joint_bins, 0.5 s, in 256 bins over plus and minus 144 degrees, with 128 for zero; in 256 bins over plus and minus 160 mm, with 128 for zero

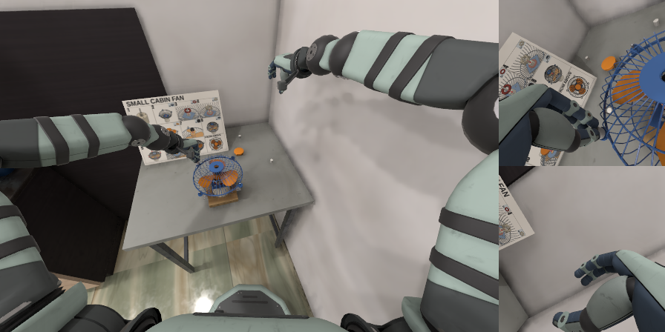R joints 147 6 22 74 2 -13 -26, 685 -73 400, 46 9 -88, 78 44 45, 48, tips 13 8 105, 20 69 105, 5 69 105, -9 34 55. L joints 136 38 34 102 30 -3 -37, 571 217 162, -1 -8 -100, -98 21 0, 0, tips 13 -31 105, 20 -42 105, 5 -43 105, -8 -34 56. Torso joints 691. Base. Camera 134 3 622, 66 1 -75, 2 -100 0

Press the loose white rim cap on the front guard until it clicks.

128 128 128 128 128 128 128 154 128 128 128 128 128 128 128 128 128 128 128 128 127 128 128 128 127 129 128 0 130 114 122 126 134 125 127 134 124 128 128 126 128 128 128 128
